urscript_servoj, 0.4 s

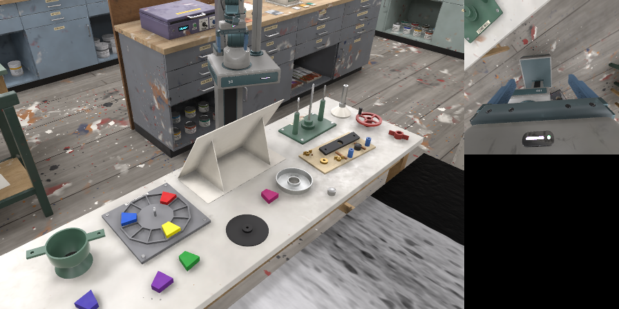R joints 18 -7 0 122 0 66 -18, 367 -100 340, 0 0 -100, 0 -100 0, 110. Torso joints 542. Base. Camera 2007 -503 952, -79 19 -58, 24 97 0
servoj([0.3176, -0.1292, 0.0018, 2.1256, 0.0001, 1.1462, -0.3158])
rq_move(0)
set_torso([0.542])
set_base([0.000, 0.000, 0.0000])

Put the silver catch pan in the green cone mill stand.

servoj([0.3170, -0.1246, 0.0027, 2.1216, -0.0002, 1.1462, -0.3142])
set_base([0.024, 0.000, -0.0138])
